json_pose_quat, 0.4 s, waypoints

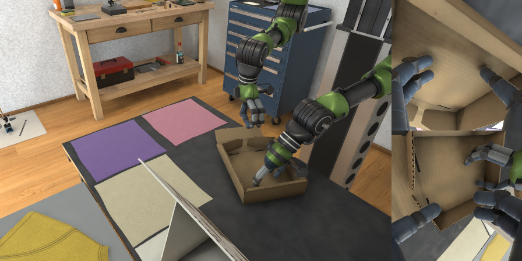R 428 8 113, 19 56 -81, 26 77 59, 40, tips 0 -29 129, 12 28 131, -12 28 131. L 469 135 22, 1 -25 -97, 99 15 -3, 64, tips 0 41 145, 12 -41 147, -12 -40 146. Base. Camera 962 540 617, -43 -70 -58, -86 51 1
{"right": {"position": [0.428, 0.008, 0.113], "rotation": [0.049, 0.155, 0.939, 0.304], "gripper": 0.040, "thumb": [0.000, -0.029, 0.129], "index": [0.012, 0.028, 0.131], "middle": [-0.012, 0.028, 0.131]}, "left": {"position": [0.469, 0.135, 0.022], "rotation": [0.087, 0.646, 0.752, -0.093], "gripper": 0.064, "thumb": [0.000, 0.041, 0.145], "index": [0.012, -0.041, 0.147], "middle": [-0.012, -0.040, 0.146]}, "base": [0.000, 0.000, 0.000]}

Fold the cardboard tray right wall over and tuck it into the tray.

{"right": {"position": [0.408, -0.051, 0.103], "rotation": [0.050, 0.155, 0.938, 0.305], "thumb": [0.000, -0.028, 0.129]}, "left": {"position": [0.464, 0.134, 0.008], "rotation": [0.098, 0.647, 0.751, -0.085], "gripper": 0.067, "thumb": [0.000, 0.042, 0.145], "index": [0.012, -0.044, 0.149]}}
